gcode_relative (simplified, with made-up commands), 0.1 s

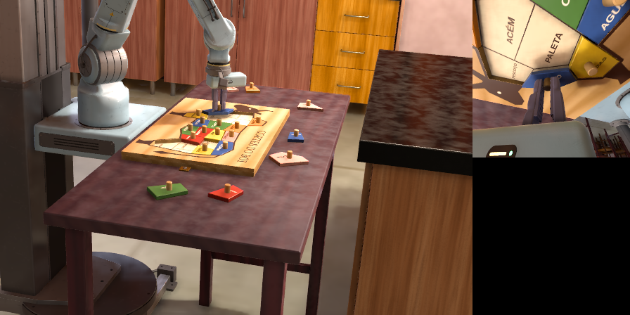R 401 -7 45, 0 1 -100, -81 -58 -1, 11. Base. Camera 846 -1803 575, -20 92 -35, 97 23 5

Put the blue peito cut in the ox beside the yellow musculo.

G91 G1 X-1.0 Y0.0 Z-2.3 A0.0 B0.0 C0.2 S8.4
